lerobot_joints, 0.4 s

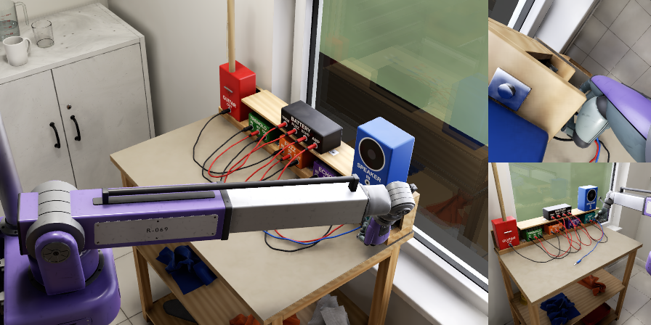R joints 3 82 305 24 -89 71, 815 92 887, -21 86 -47, 14 -45 -88, 0, tips 16 37 104, 19 58 103, 7 33 70, -8 29 64, -17 31 57. Torso joints 683. Base. Camera 151 -1017 2053, 23 76 -61, 96 -29 0
{"j1.pos": 2.5, "j2.pos": 82.4, "j3.pos": 304.5, "j4.pos": 24.3, "j5.pos": -88.9, "j6.pos": 70.6, "grip.pos": 0, "thumb_x.pos": 16.0, "thumb_y.pos": 37.0, "thumb_z.pos": 104.2, "index_x.pos": 18.9, "index_y.pos": 58.1, "index_z.pos": 103.5, "middle_x.pos": 6.8, "middle_y.pos": 32.7, "middle_z.pos": 70.3, "ring_x.pos": -7.7, "ring_y.pos": 29.0, "ring_z.pos": 64.3, "little_x.pos": -16.9, "little_y.pos": 30.5, "little_z.pos": 56.9, "t1.pos": 682.6, "forward.pos": 0.0, "left.pos": 0.0, "turn_left.pos": 0.0}

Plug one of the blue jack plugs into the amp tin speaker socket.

{"j1.pos": 2.1, "j2.pos": 82.6, "j3.pos": 317.8, "j4.pos": 23.9, "j5.pos": -89.4, "j6.pos": 72.2, "grip.pos": 0, "thumb_x.pos": 21.9, "thumb_y.pos": 61.5, "thumb_z.pos": 85.2, "index_x.pos": 24.1, "index_y.pos": 37.5, "index_z.pos": 87.7, "middle_x.pos": 6.7, "middle_y.pos": 32.7, "middle_z.pos": 70.8, "ring_x.pos": -8.0, "ring_y.pos": 29.1, "ring_z.pos": 62.6, "little_x.pos": -16.0, "little_y.pos": 31.5, "little_z.pos": 58.7, "t1.pos": 682.7, "forward.pos": 0.1, "left.pos": 0.1, "turn_left.pos": 0.0}
